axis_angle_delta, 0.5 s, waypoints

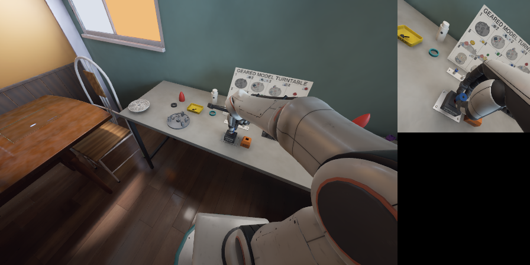R 571 27 88, 3 1 -100, 93 -37 2, 14, tips 21 49 176, 34 84 178, 8 85 177, -14 61 80, -31 59 72. Camera 20 163 635, 68 6 -73, 8 -100 0

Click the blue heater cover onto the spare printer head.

position: -0.2 0.0 -1.5; rotation: -0.16 0.98 0.10 0.1; gripper: 0.0; thumb: 0.5 4.3 -2.0; index: -0.5 -2.2 -0.9; middle: -0.1 -2.0 -1.0; ring: 0.0 0.0 0.0; little: 0.1 0.0 0.0
